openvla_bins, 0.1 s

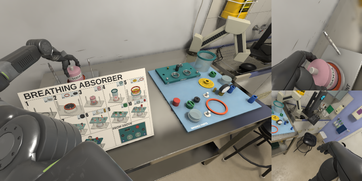R 537 87 9, 0 70 71, 66 -53 53, 96, tips 15 -12 123, 21 106 124, 4 106 125, -13 107 122, -28 104 102. L -374 -116 764, -1 71 70, -30 67 -68, 76, tips 15 -4 124, 24 -94 125, 7 -95 125, -10 -43 56, -22 -41 51. Base. Head 41 45. Camera 551, 0 -70 -71

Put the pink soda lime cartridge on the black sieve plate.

128 128 128 128 128 128 255 128 128 128 128 128 128 128 128 128 128 128 128 128 128 128 128 126 126 128 128 128 167 128 137 128 129 123 128 128 124 128 128 128 128 128 128 128 128 128 128 128 128
